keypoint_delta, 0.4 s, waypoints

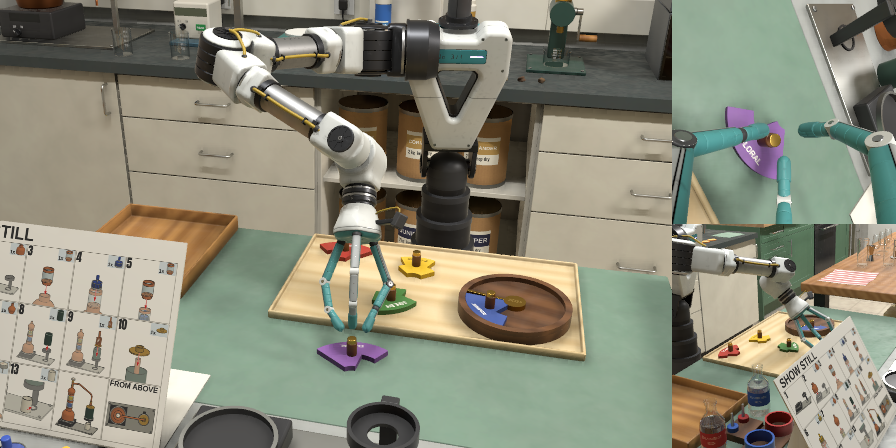R 32 690 1054, -5 75 -66, -89 -34 -31, 35, tips 0 -24 199, 21 12 199, -20 12 200. Camera 1516, 0 43 90, 100 -1 0

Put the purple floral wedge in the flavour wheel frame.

R500533497495497497503499500t500501500i500500500m500500499
